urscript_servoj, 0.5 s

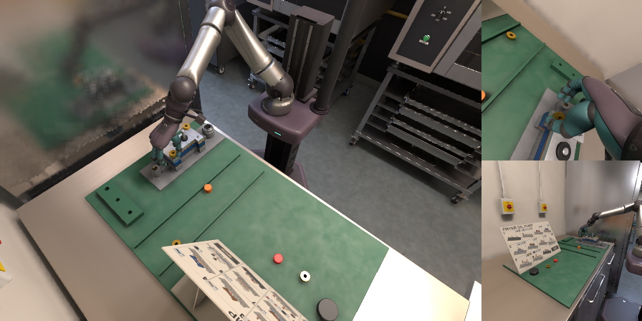R joints 68 44 79 101 -66 41 34, 579 -83 112, 0 0 -100, 100 0 0, 41, tips 27 22 123, 24 79 125, 6 79 125, -10 41 66, -22 39 60. Torso joints 595. Base. Camera 849 449 817, -47 -38 -79, -65 76 2
servoj([1.1896, 0.7716, 1.3849, 1.7662, -1.1448, 0.7189, 0.5909])
rq_move(145)
set_thumb([0.027, 0.022, 0.123])
set_index([0.024, 0.079, 0.125])
set_middle([0.006, 0.079, 0.125])
set_ring([-0.010, 0.041, 0.066])
set_little([-0.022, 0.039, 0.060])
set_torso([0.595])
set_base([0.000, 0.000, 0.0000])

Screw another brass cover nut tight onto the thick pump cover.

servoj([1.2026, 0.7696, 1.3924, 1.7721, -1.1405, 0.7217, 0.5765])
rq_move(147)
set_thumb([-0.004, 0.023, 0.121])
set_base([0.000, 0.000, -0.0015])
